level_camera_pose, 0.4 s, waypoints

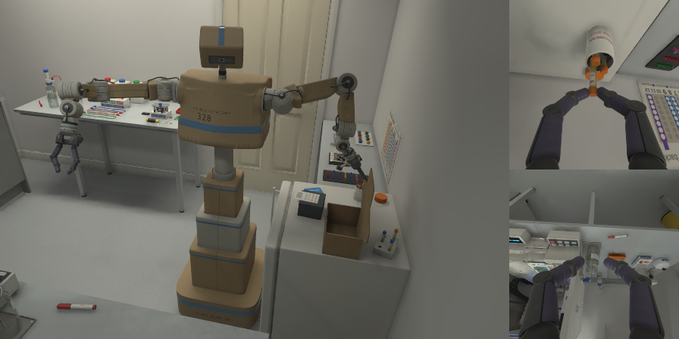R -709 693 1171, -10 87 -49, 98 1 -19, 29, tips 0 -23 146, 0 23 146. L 569 862 1463, 61 79 1, -4 2 100, 8, tips 0 11 145, 0 -14 146. Base. Camera 991, 2 49 87, 100 -4 0
R323673543490587451598501481029t500500500i500500500 L642715616561579501496502600008t500500500i500500500 B500500500

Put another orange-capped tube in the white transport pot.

Ri500501500 L642722616561579501496502600000t500487493i500520491
